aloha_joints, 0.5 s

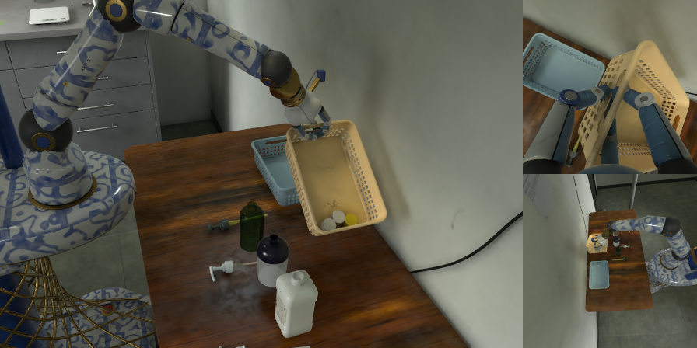R joints 6 32 -18 86 48 41 44, 689 -112 275, 58 18 -80, 1 -98 -21, 0, tips 0 -8 145, 3 5 146, -6 4 145. Torso joints 507. Camera 216 -1000 864, 28 76 -59, 95 -32 3
[0.101, 0.553, -0.306, 1.501, 0.842, 0.722, 0.764, 0.00, 0.000, -0.008, 0.145, 0.003, 0.005, 0.146, -0.006, 0.004, 0.145, 0.507]

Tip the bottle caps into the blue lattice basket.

[0.003, 0.544, -0.290, 1.349, 0.903, 0.882, 1.192, 0.27, 0.000, 0.019, 0.126, -0.029, -0.017, 0.111, 0.027, -0.015, 0.113, 0.507]
